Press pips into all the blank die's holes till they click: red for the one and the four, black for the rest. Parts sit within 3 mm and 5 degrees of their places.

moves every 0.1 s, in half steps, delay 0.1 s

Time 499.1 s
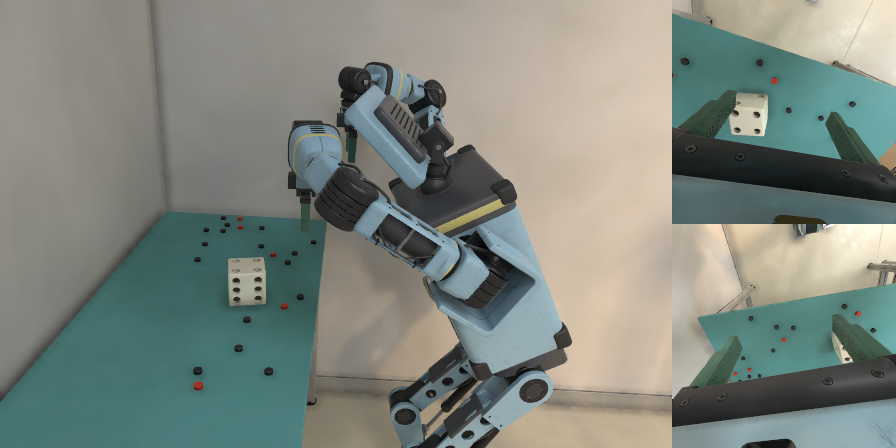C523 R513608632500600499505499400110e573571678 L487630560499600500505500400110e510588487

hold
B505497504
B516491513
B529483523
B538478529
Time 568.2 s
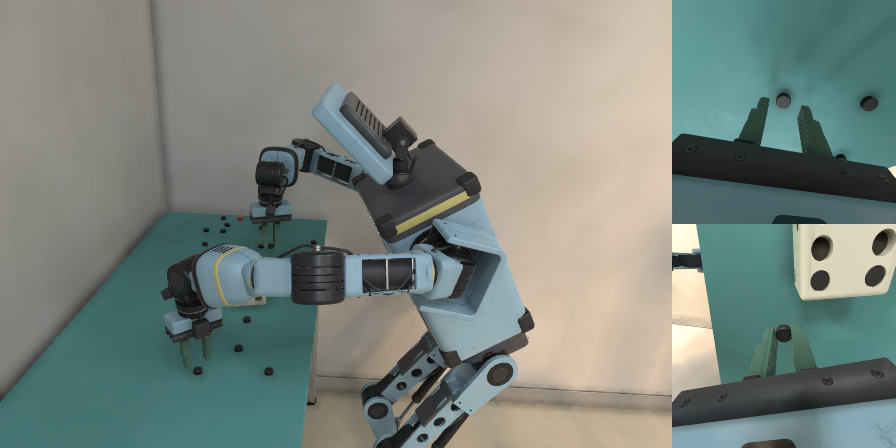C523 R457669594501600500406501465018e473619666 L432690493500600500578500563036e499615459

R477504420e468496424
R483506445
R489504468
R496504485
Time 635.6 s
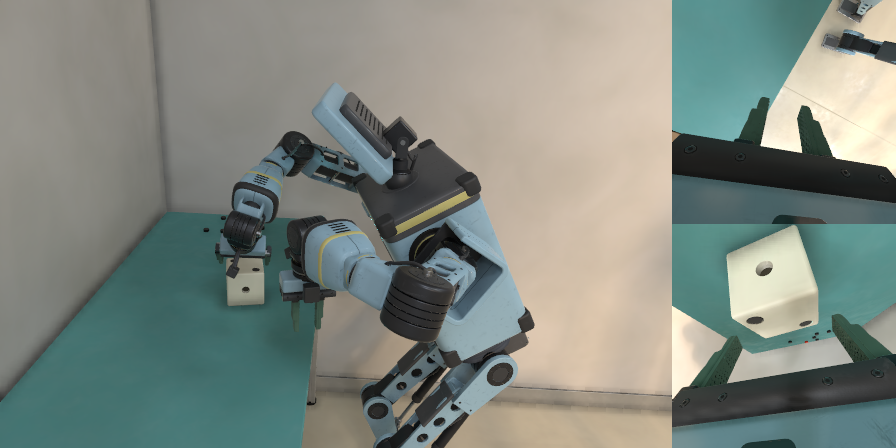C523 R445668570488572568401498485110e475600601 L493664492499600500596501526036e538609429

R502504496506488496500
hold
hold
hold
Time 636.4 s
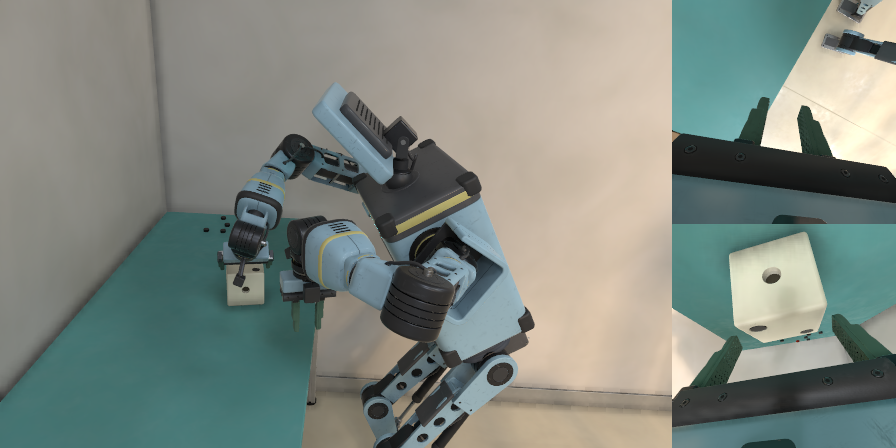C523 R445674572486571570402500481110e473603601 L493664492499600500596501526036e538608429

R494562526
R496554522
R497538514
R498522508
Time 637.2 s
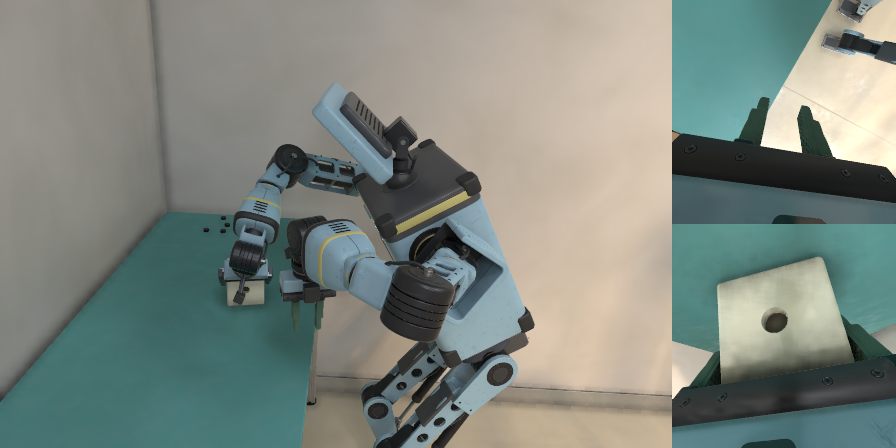C523 R444687577486571570402500481109e470609603 L493664492499600500596501526036e538608429

hold
hold
R500498500
R500490500496500498500
R500482500492500498500
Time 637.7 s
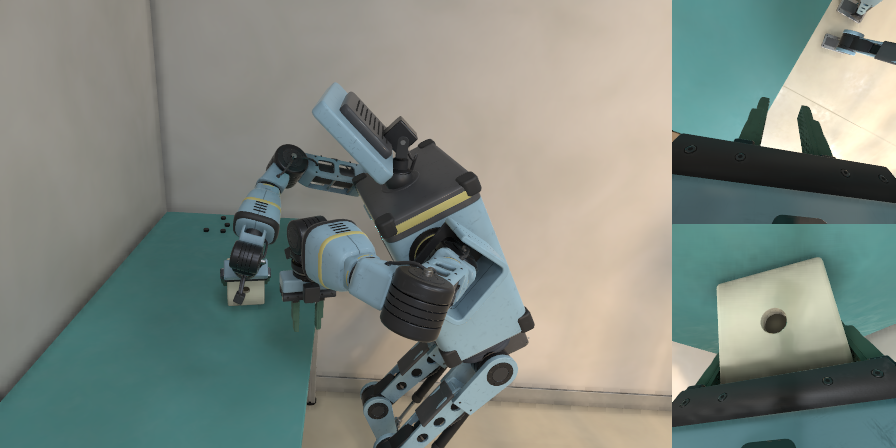C523 R444687577486571569402500481100e470609604 L493664492499600500596501526036e538609429

R500476500481500497500 L502500501
R501476498471500495500
R502472496468500493500
R502472496466500492500e499474564
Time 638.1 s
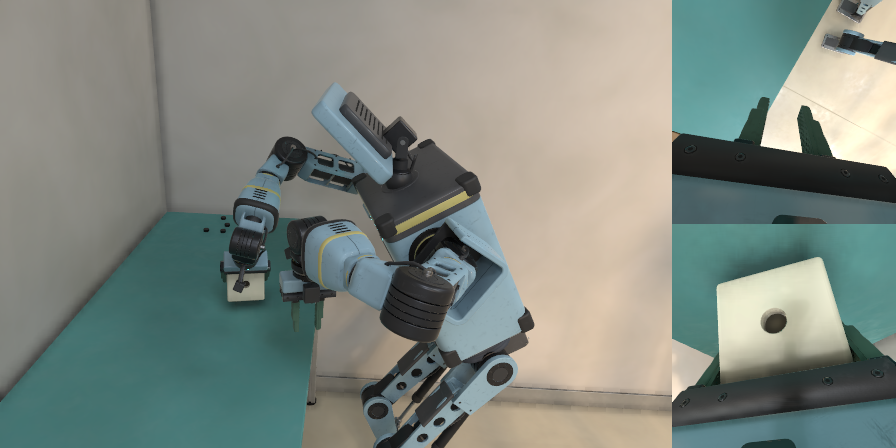C523 R444683577489582556402500481100e469604616 L493664492499600500596501526036e538608429

R503478499465500494500e500480567
R503482499467500495500e499490569
R503482499466500492500e500496567
R501484498466500492500e502502568
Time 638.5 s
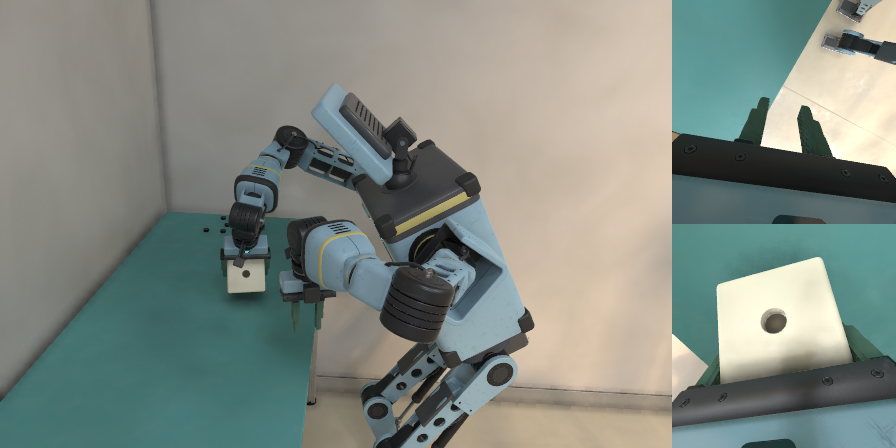C523 R445680577494595532402500480100e469601631 L493664492499600500596501526036e538609429

R501488498465500494500e502510568
R502490496465500494500e503516566
R501490498466500492500e506518565
R503494499466500492500e508520564
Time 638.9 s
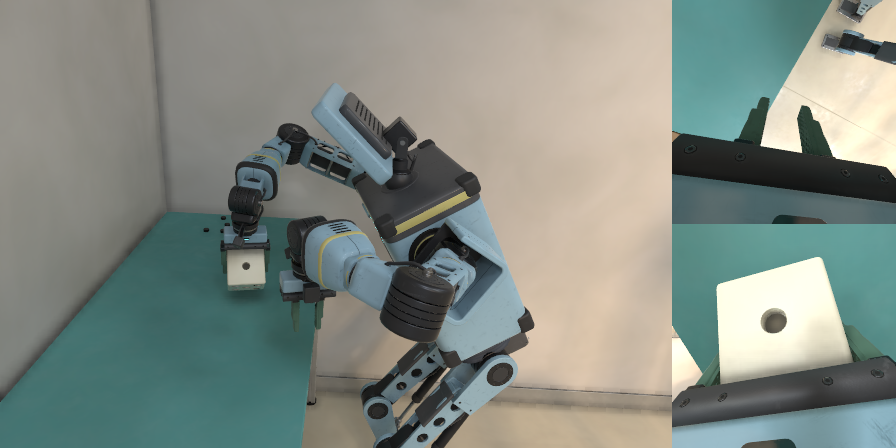C523 R445678577499600505402500481100e470605647 L493664492499600500596501526036e538609429

R503494499465500494500
R503498499466500492500
R501500498466500492500
R501502498463500493500
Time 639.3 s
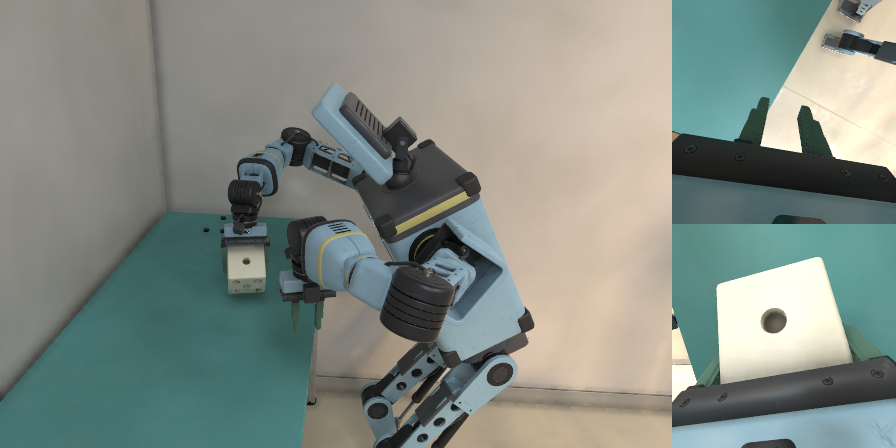C523 R445679576504597478402500481100e472612660 L493664492499600500596501526036e538609429

R503502499463500493500
R503504499466500492500
R503506499466500492500
R501506498463500493500e518546540
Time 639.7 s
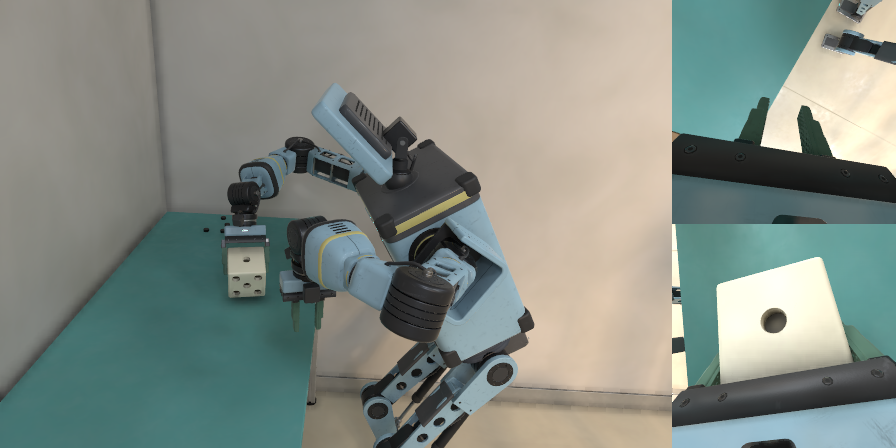C523 R445681576509588453402500481100e475622671 L493664492499600500596501526036e538609429

R501508498465500494500
R500508500471500495500
R500504500479500496500
R500500500486500497500
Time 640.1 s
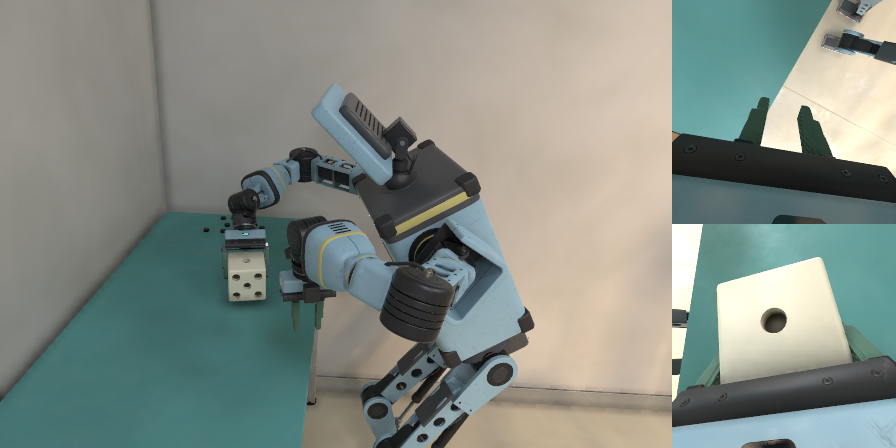C523 R445684576513574434402500481100e478631677 L493664492499600500596501526036e538609429

hold
hold
hold
R502496501498500499500
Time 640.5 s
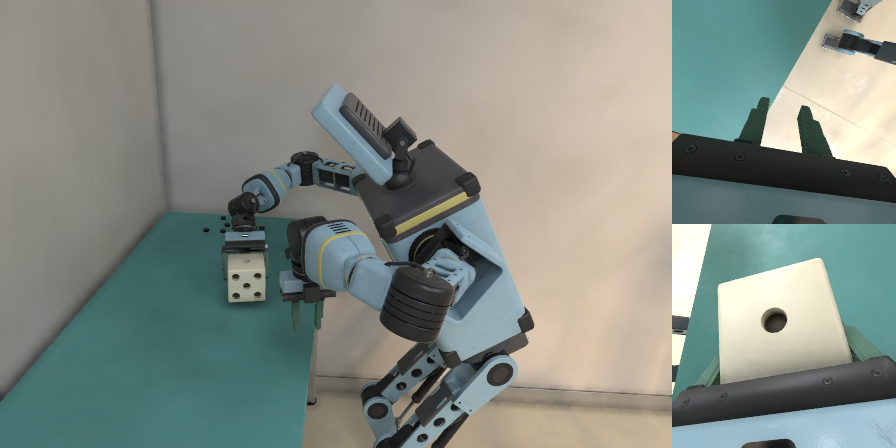C523 R445684576513571431402500481100e479632678 L493664492499600500596501526036e538609429

hold
R502504501
R500512500
R500514500
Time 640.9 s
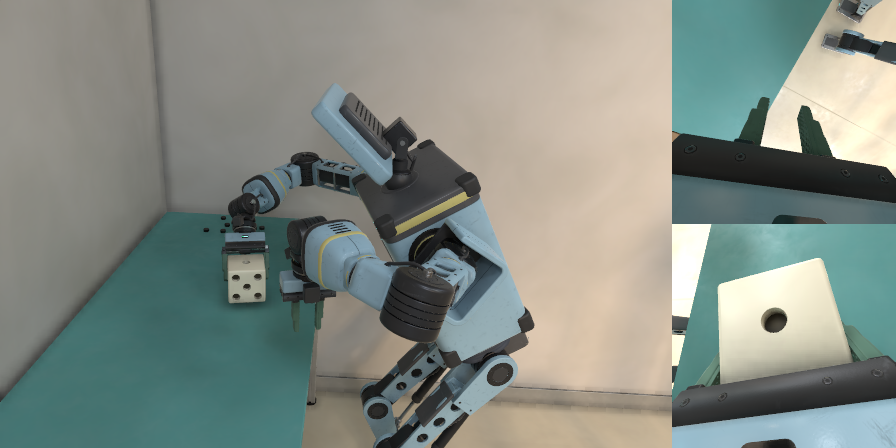C523 R445686576513571431402500481100e479634678 L493664492499600500596501526036e538609429

R500510500500500500510
hold
hold
R502504501
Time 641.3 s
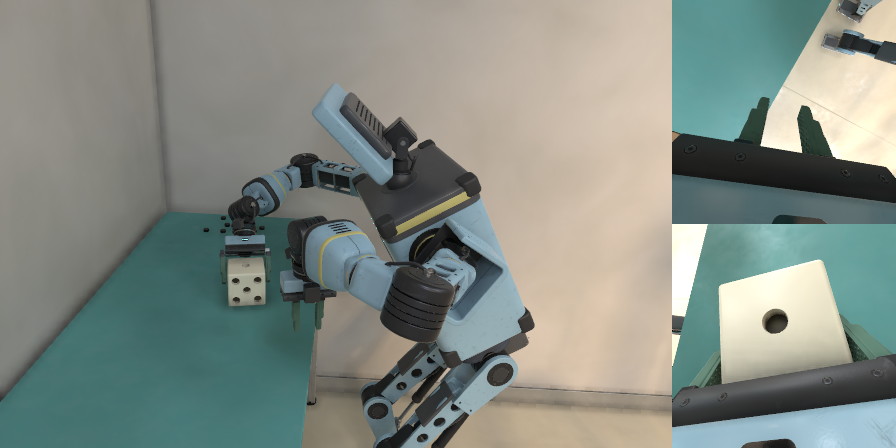C523 R445687576513571431402500481110e479634678 L493664492499600500596501526036e538609429

R501502503
R499488506
R498468513e505480507
R497440525
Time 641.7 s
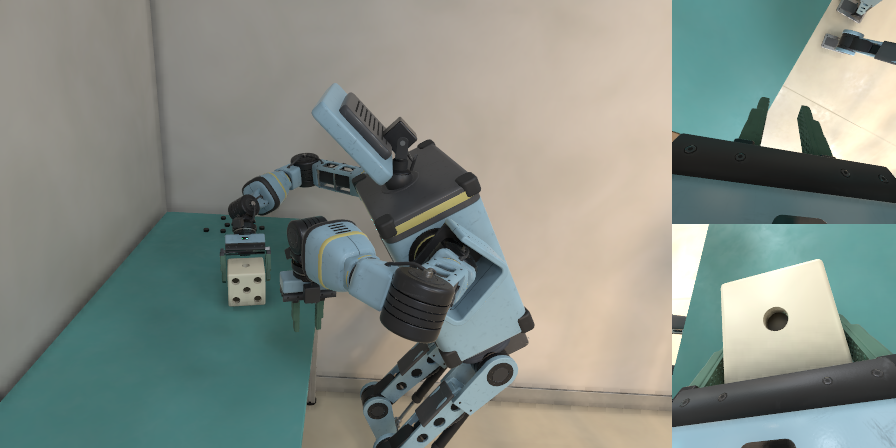C523 R445684577513571431402500481110e479632679 L493664492499600500596501526036e538609429

R495420538
R490430555504500500500
R486452573510500503500
R481476589514500503500
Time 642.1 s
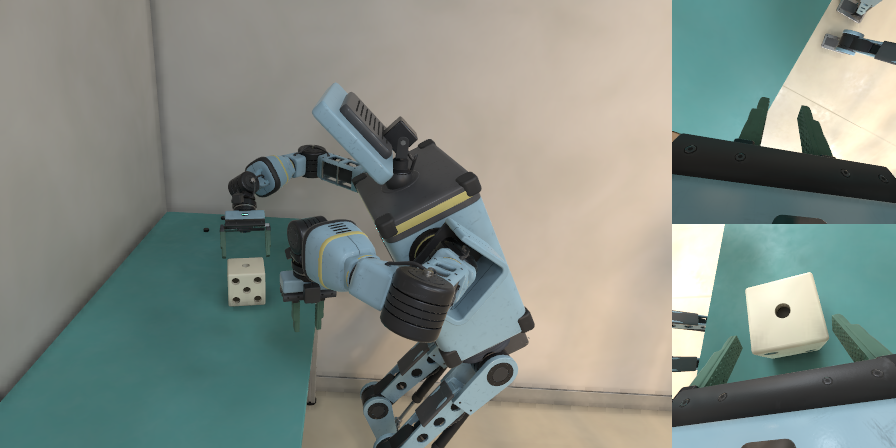C523 R443669589513573433402500481110e485627685 L493664492499600500596501526036e538609429

R478492598516500504460e531486531
R476498602516498504460e531488529
R478502603517498502460e528492525
R477506605519500503460
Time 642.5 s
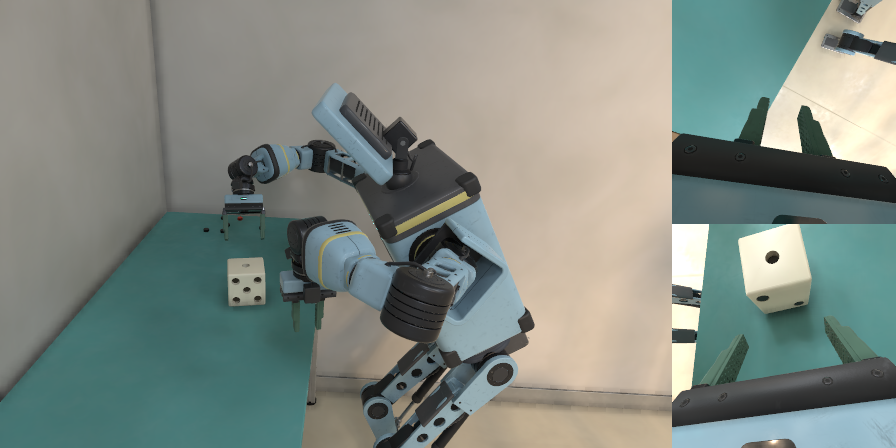C523 R438668612511581442402500481079e492625692 L493664492499600500596501526036e538609429

R477508605518500504460
R475508604518500504472
R476508602519500503500
R478510603519500503500
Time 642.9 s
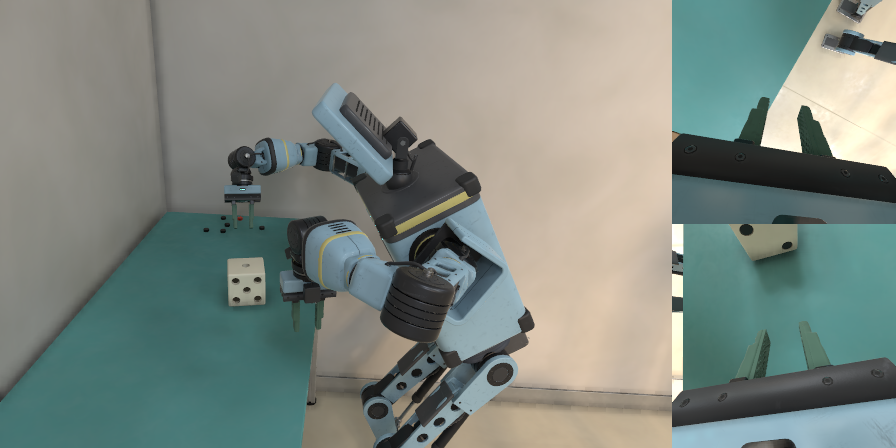C523 R433670635509588454402500481036e497625695 L493664492499600500596501526036e538609429

R478514603518500504500e513496511
R475516604518500504500e510496507
R475516604518500504500e507498504
R478518603518500504500e504502502
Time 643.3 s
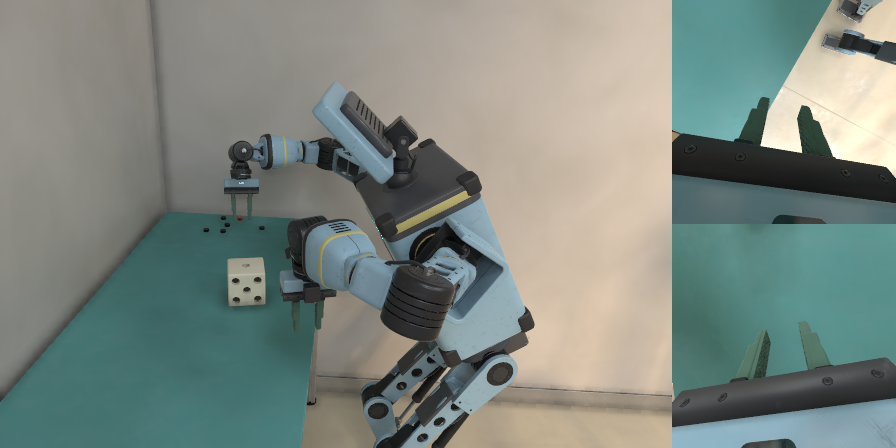C523 R428673658507594466402500480036e499625697 L493664492499600500596501526036e538608429

R476518602518500504500
R476520602519502503500
R476522602518502504500
R477526600518500504500
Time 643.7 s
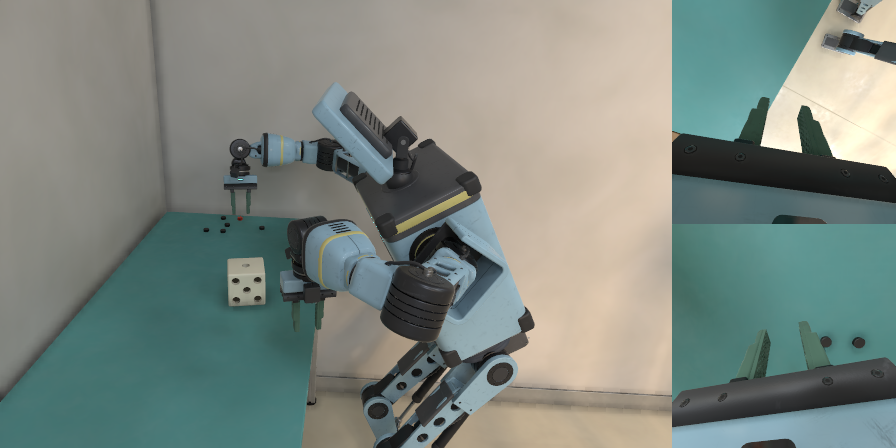C523 R424678681504597478402500481036e498626697 L493664492499600500596501526036e538608429

R477530600518500504500e483500489
R476534598518500504500e478500485
R475536595518500504500
R477542587518500504500
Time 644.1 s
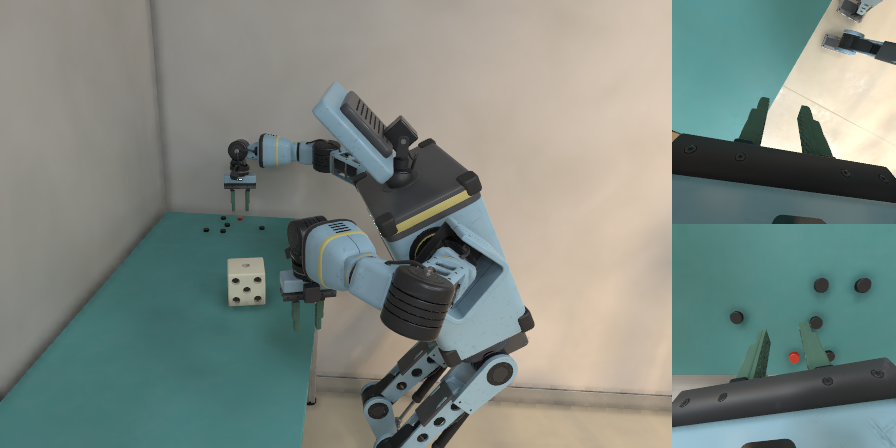C523 R419685704502600491402500481036e494627693 L493664492500600500596501526036e538608429

R480542577516500504500
R487534554512500504500
R490522529
R494510513504500502500
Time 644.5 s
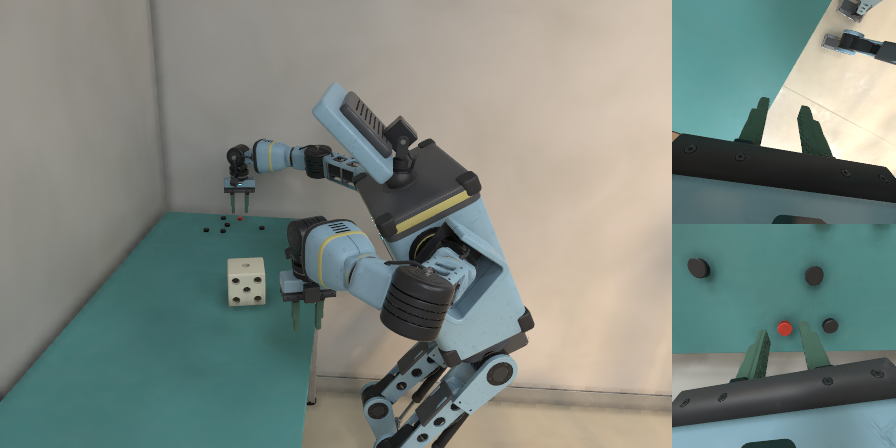C523 R417692716500600499402500481036e488630689 L493664492499600500596501526036e538608429

R496504503
hold
hold
R502516501
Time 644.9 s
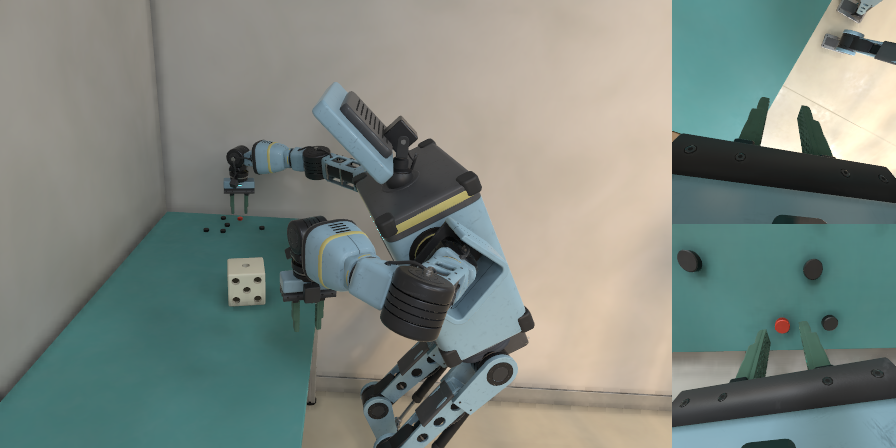C523 R416692716500600500402500481036e488630688 L493664492499600500596501526036e538608429

R504530502
R502528501
R500520500
hold
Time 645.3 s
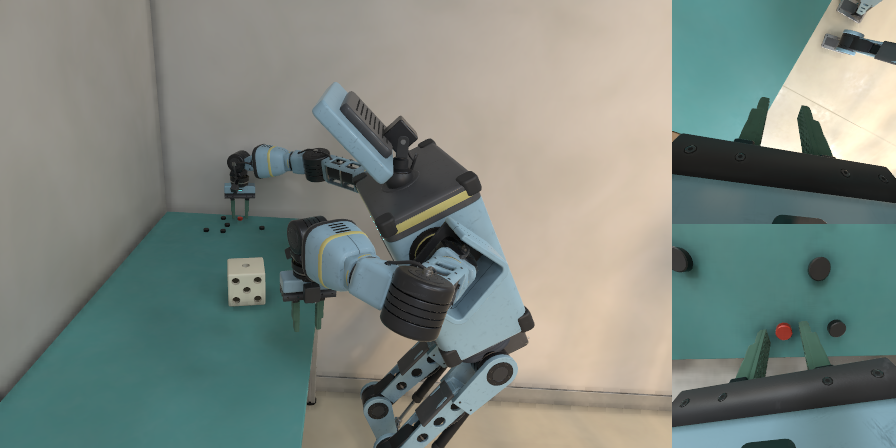C523 R417698717500600500402500481036e488633689 L493664492499600500596501526036e538608429

hold
R500500500500500500473
hold
hold
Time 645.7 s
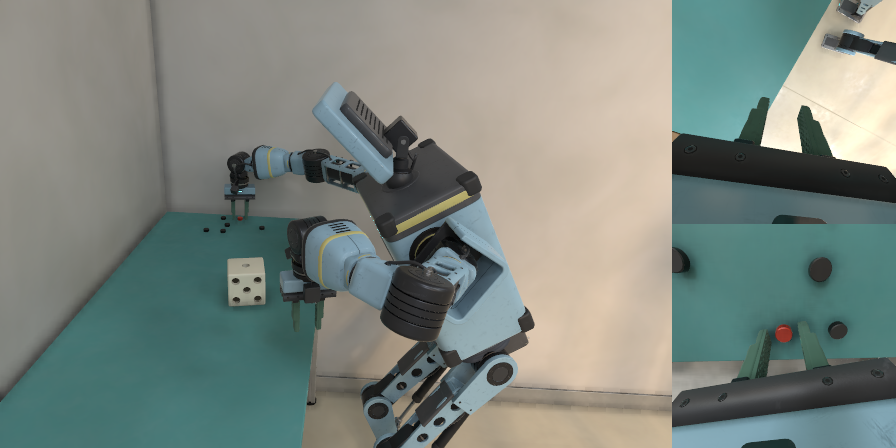C523 R417698717500600500402500481020e488633689 L493664492499600500596501526036e538608429

hold
R500498500
R501484498
R501468494
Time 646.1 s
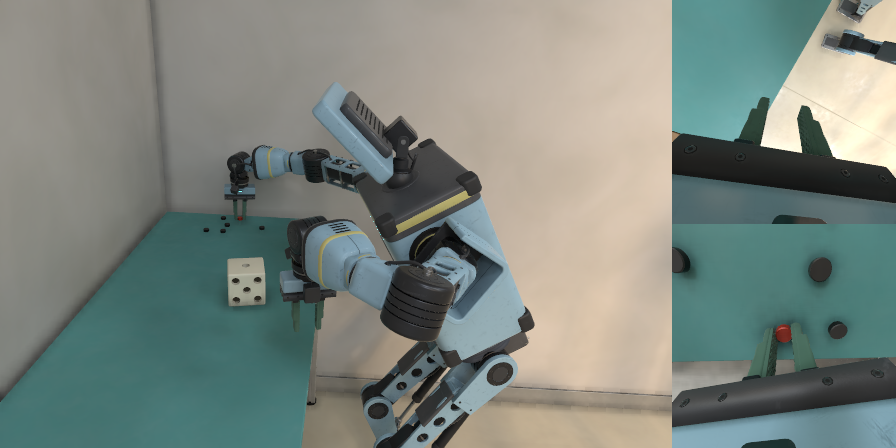C523 R417697717500600500402500481019e489632689 L493664492500600500596501526036e538608429

R507456468
R514450440
R519450420
R521454408
